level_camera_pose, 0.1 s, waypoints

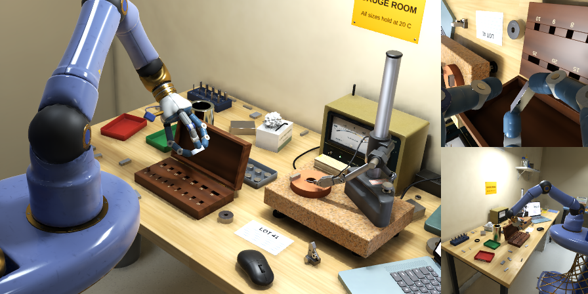R -38 804 1450, 52 67 -53, -16 68 71, 33, tips 0 -22 145, 23 10 146, -24 11 146. Base. Camera 942, 2 48 87, 100 -3 0
R490701613552567447484568571033t500500500i500500500m500500500 B500500500

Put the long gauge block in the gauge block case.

R483706615556560443466579550018i494500498m507499498 B499500500
